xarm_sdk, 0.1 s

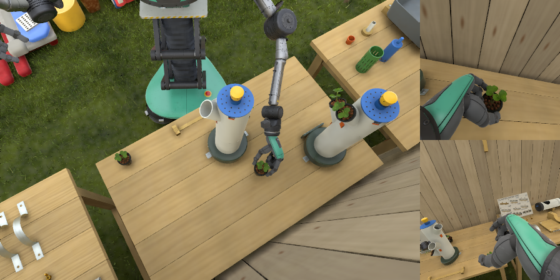R 448 -380 518, 12 78 -62, 98 0 18, 42, tips 15 8 125, 15 85 125, 6 44 74, -10 40 66, -22 39 60. L 701 339 89, 56 -54 -63, -70 -72 -1, 32, tips 15 -14 124, 15 -79 125, 6 -44 66, -10 -40 59, -21 -40 53. Base. Camera 938 129 1138, -32 1 -95, 3 100 0
right.set_servo_cartesian([447.7, -380.5, 517.8, 163.3, -50.0, 102.9])
right.set_gripper_position(367)
right.move_thumb(15.0, 7.9, 124.6)
right.move_index(14.8, 85.2, 125.2)
right.move_middle(5.9, 43.5, 74.1)
right.move_ring(-10.2, 40.2, 65.7)
right.move_little(-21.7, 38.8, 59.8)
left.set_servo_cartesian([700.9, 339.1, 89.5, -179.1, -51.0, -44.9])
left.set_gripper_position(287)
left.move_thumb(15.0, -13.7, 124.4)
left.move_index(14.8, -78.7, 125.5)
left.move_middle(6.3, -43.6, 66.2)
left.move_ring(-9.8, -40.3, 58.7)
left.move_little(-21.4, -39.7, 53.5)
base.move(0.0, 0.0, 0.0)

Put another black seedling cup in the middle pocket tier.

right.set_servo_cartesian([447.1, -380.5, 517.9, 163.3, -49.9, 103.0])
right.set_gripper_position(366)
right.move_thumb(15.6, 7.8, 124.7)
right.move_index(14.8, 85.7, 125.1)
right.move_middle(5.7, 43.7, 73.5)
right.move_ring(-10.2, 40.1, 65.7)
right.move_little(-21.4, 38.8, 59.8)
left.set_servo_cartesian([680.1, 361.0, 119.5, -176.5, -52.9, -39.5])
left.set_gripper_position(159)
left.move_thumb(16.0, -29.0, 122.5)
left.move_index(16.2, -63.9, 123.6)
left.move_middle(6.3, -43.6, 63.2)
left.move_ring(-9.9, -41.1, 57.3)
left.move_little(-21.4, -40.8, 51.5)
